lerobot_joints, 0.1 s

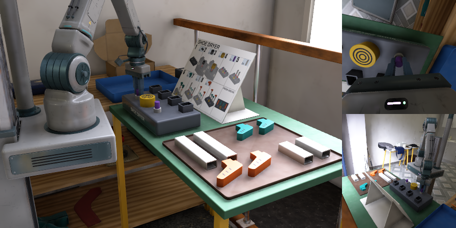R joints -50 34 2 113 -2 32 28, 353 365 94, 1 0 -100, -43 90 0, 19. Torso joints 548. Base. Camera 37 -1063 560, 28 89 -36, 95 -31 -2
{"j1.pos": -49.9, "j2.pos": 34.2, "j3.pos": 1.8, "j4.pos": 113.1, "j5.pos": -2.4, "j6.pos": 32.2, "j7.pos": 27.7, "grip.pos": 17, "t1.pos": 548.0, "forward.pos": 0.0, "left.pos": 0.0, "turn_left.pos": 0.0}

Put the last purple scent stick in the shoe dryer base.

{"j1.pos": -49.9, "j2.pos": 34.3, "j3.pos": 1.8, "j4.pos": 113.0, "j5.pos": -2.4, "j6.pos": 32.2, "j7.pos": 27.7, "grip.pos": 34, "t1.pos": 548.0, "forward.pos": 0.0, "left.pos": 0.0, "turn_left.pos": 0.0}
